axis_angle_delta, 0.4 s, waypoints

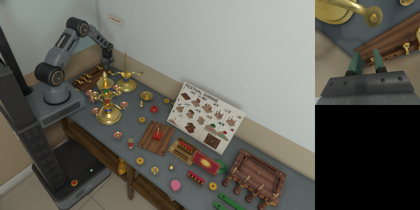R 552 162 894, 2 10 -99, -98 18 -1, 30. Base. Camera -258 -1023 1879, 56 44 -70, 68 -73 9

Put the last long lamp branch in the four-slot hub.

position: -1.1 2.1 -1.7; rotation: 0.45 -0.01 0.89 5.9
base: 0.0 0.0 0.0
